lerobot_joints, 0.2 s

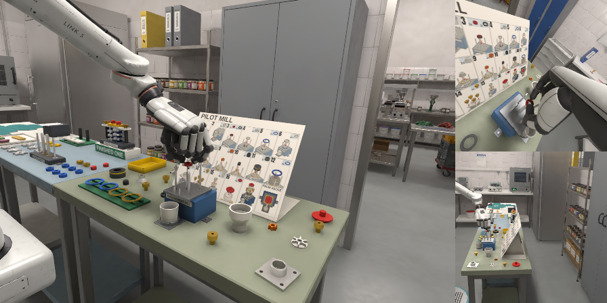R joints 4 -6 127 -63 56 82, 521 -146 151, 9 -2 -100, 35 -94 5, 6, tips 24 47 155, 25 85 157, 9 64 90, -14 60 80, -31 60 72. Torso joints 514. Base. Camera 3 -631 371, 80 55 -25, 57 -82 5
{"j1.pos": 3.8, "j2.pos": -6.4, "j3.pos": 127.3, "j4.pos": -63.4, "j5.pos": 56.1, "j6.pos": 82.5, "grip.pos": 5, "thumb_x.pos": 24.2, "thumb_y.pos": 46.9, "thumb_z.pos": 154.7, "index_x.pos": 25.4, "index_y.pos": 85.0, "index_z.pos": 156.7, "middle_x.pos": 9.0, "middle_y.pos": 63.9, "middle_z.pos": 89.6, "ring_x.pos": -14.4, "ring_y.pos": 60.2, "ring_z.pos": 79.6, "little_x.pos": -31.2, "little_y.pos": 59.9, "little_z.pos": 72.1, "t1.pos": 513.9, "forward.pos": 0.0, "left.pos": 0.0, "turn_left.pos": 0.0}

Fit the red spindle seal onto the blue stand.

{"j1.pos": 3.8, "j2.pos": -5.5, "j3.pos": 128.1, "j4.pos": -64.2, "j5.pos": 54.8, "j6.pos": 84.6, "grip.pos": 0, "thumb_x.pos": 24.6, "thumb_y.pos": 51.8, "thumb_z.pos": 152.8, "index_x.pos": 26.1, "index_y.pos": 80.3, "index_z.pos": 155.0, "middle_x.pos": 9.0, "middle_y.pos": 64.0, "middle_z.pos": 89.6, "ring_x.pos": -14.7, "ring_y.pos": 60.6, "ring_z.pos": 79.5, "little_x.pos": -30.6, "little_y.pos": 59.8, "little_z.pos": 71.9, "t1.pos": 513.9, "forward.pos": 0.0, "left.pos": -0.1, "turn_left.pos": 0.0}
